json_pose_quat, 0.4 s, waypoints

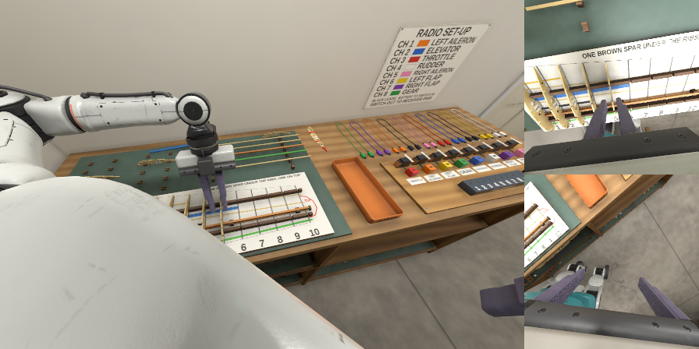R 297 -225 269, 0 0 -100, 0 -100 0, 128. L 279 290 78, -24 -24 -94, 71 -70 0, 22. Base. Head 34 49. Camera 135 44 504, 55 37 -75, 56 -83 0
{"right": {"position": [0.297, -0.225, 0.269], "rotation": [0.001, -1.000, 0.000, 0.001], "gripper": 0.128}, "left": {"position": [0.279, 0.290, 0.078], "rotation": [0.068, 0.908, 0.381, -0.159], "gripper": 0.022}, "base": [0.000, 0.000, 0.000], "head": [0.598, 0.849]}

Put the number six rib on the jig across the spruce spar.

{"right": {"position": [0.298, -0.225, 0.268]}, "left": {"position": [0.254, 0.366, 0.097], "rotation": [0.050, 0.947, 0.267, -0.169]}}
